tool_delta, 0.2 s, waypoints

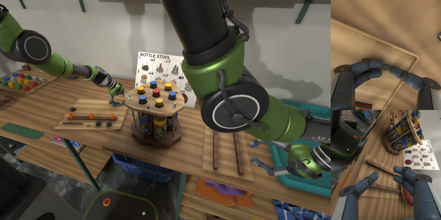R 302 426 290, -62 54 58, -3 -75 66, 32, tips 0 -25 145, 12 24 147, -12 24 147. L -284 598 767, 5 100 2, 96 -5 28, 13, tips 0 16 129, 12 -14 130, -12 -15 130. Base. Camera 604, 0 64 77, 100 0 0

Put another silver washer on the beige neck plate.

R500500500500500500499t500500500i500500500m500500500 L499499503500500500492t500496501i500504501m500504501 B500500500
